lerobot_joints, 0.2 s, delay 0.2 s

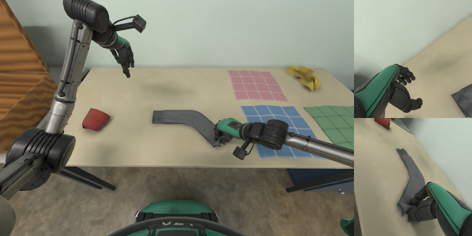R joints 36 75 -61 129 40 -37 30, 401 -174 797, 7 5 -100, 80 59 8, 0, tips 15 35 126, 22 48 125, 6 50 126, -13 47 122, -28 49 110. L joints 53 21 -22 102 21 -103 27, 584 182 1005, 0 1 -100, -100 -6 0, 51, tips 15 -14 124, 21 -79 125, 4 -80 125, -12 -80 121, -27 -82 109. Torso joints 240. Base. Head 0 45. Camera 135 0 1284, 61 0 -79, 0 -100 0
{"right_j1.pos": 36.2, "right_j2.pos": 75.1, "right_j3.pos": -60.6, "right_j4.pos": 129.4, "right_j5.pos": 39.5, "right_j6.pos": -37.1, "right_j7.pos": 29.8, "right_grip.pos": 0, "right_thumb_x.pos": 14.7, "right_thumb_y.pos": 34.8, "right_thumb_z.pos": 125.7, "right_index_x.pos": 21.5, "right_index_y.pos": 48.3, "right_index_z.pos": 125.0, "right_middle_x.pos": 6.0, "right_middle_y.pos": 50.3, "right_middle_z.pos": 125.5, "right_ring_x.pos": -12.6, "right_ring_y.pos": 46.6, "right_ring_z.pos": 121.9, "right_little_x.pos": -28.1, "right_little_y.pos": 49.4, "right_little_z.pos": 109.6, "left_j1.pos": 53.4, "left_j2.pos": 21.2, "left_j3.pos": -21.7, "left_j4.pos": 102.3, "left_j5.pos": 21.4, "left_j6.pos": -103.3, "left_j7.pos": 27.2, "left_grip.pos": 53, "left_thumb_x.pos": 15.4, "left_thumb_y.pos": -13.9, "left_thumb_z.pos": 124.3, "left_index_x.pos": 21.0, "left_index_y.pos": -79.3, "left_index_z.pos": 125.1, "left_middle_x.pos": 3.9, "left_middle_y.pos": -79.9, "left_middle_z.pos": 125.3, "left_ring_x.pos": -12.5, "left_ring_y.pos": -79.8, "left_ring_z.pos": 121.4, "left_little_x.pos": -27.3, "left_little_y.pos": -81.8, "left_little_z.pos": 109.4, "t1.pos": 240.1, "forward.pos": 0.0, "left.pos": 0.0, "turn_left.pos": 0.0, "pan.pos": 0.1, "tilt.pos": 45.0}

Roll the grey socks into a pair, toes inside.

{"right_j1.pos": 39.2, "right_j2.pos": 73.0, "right_j3.pos": -60.6, "right_j4.pos": 128.9, "right_j5.pos": 44.4, "right_j6.pos": -43.3, "right_j7.pos": 26.8, "right_grip.pos": 0, "right_thumb_x.pos": 21.7, "right_thumb_y.pos": 84.6, "right_thumb_z.pos": 96.1, "right_index_x.pos": 17.7, "right_index_y.pos": 23.1, "right_index_z.pos": 110.9, "right_middle_x.pos": 4.8, "right_middle_y.pos": 37.3, "right_middle_z.pos": 117.8, "right_ring_x.pos": -12.6, "right_ring_y.pos": 46.4, "right_ring_z.pos": 121.8, "right_little_x.pos": -28.0, "right_little_y.pos": 49.3, "right_little_z.pos": 109.6, "left_j1.pos": 53.5, "left_j2.pos": 21.2, "left_j3.pos": -21.7, "left_j4.pos": 102.1, "left_j5.pos": 21.4, "left_j6.pos": -103.3, "left_j7.pos": 27.1, "left_grip.pos": 53, "left_thumb_x.pos": 15.2, "left_thumb_y.pos": -13.5, "left_thumb_z.pos": 124.4, "left_index_x.pos": 21.1, "left_index_y.pos": -79.8, "left_index_z.pos": 125.4, "left_middle_x.pos": 4.0, "left_middle_y.pos": -80.6, "left_middle_z.pos": 124.9, "left_ring_x.pos": -12.5, "left_ring_y.pos": -79.8, "left_ring_z.pos": 121.4, "left_little_x.pos": -27.2, "left_little_y.pos": -82.0, "left_little_z.pos": 109.3, "t1.pos": 240.1, "forward.pos": 0.0, "left.pos": -0.1, "turn_left.pos": 0.0, "pan.pos": 0.1, "tilt.pos": 45.0}
